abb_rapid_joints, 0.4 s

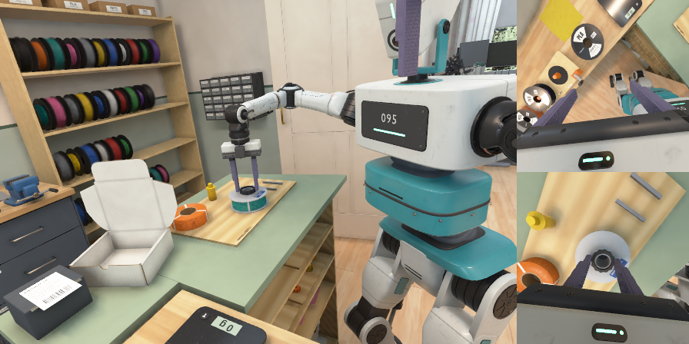R joints 121 75 -120 109 -83 87 147, 404 -394 937, 0 0 -100, -91 42 0, 57. L joints -5 144 41 82 -34 115 -151, 327 295 1307, 0 0 -100, 0 -100 0, 128. Torso joints 343. Base. Camera 649 545 1330, -28 -90 -33, -93 34 -12
T_ROB_R: MoveAbsJ [120.7,74.7,-120.2,109.1,-83.0,87.1,146.9], vmax, fine, tool0;
T_ROB_R: g_MoveTo 56.8;
T_ROB_L: MoveAbsJ [-5.3,144.1,40.5,81.6,-33.8,115.0,-151.3], vmax, fine, tool0;
T_ROB_L: g_MoveTo 128.0;
Set_torso [343.1];
Set_base [0.0,0.0,0.0];

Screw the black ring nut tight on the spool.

T_ROB_R: MoveAbsJ [120.6,74.8,-120.2,109.1,-83.0,87.1,147.6], vmax, fine, tool0;
T_ROB_R: g_MoveTo 68.8;
Set_base [-0.3,0.0,0.0];
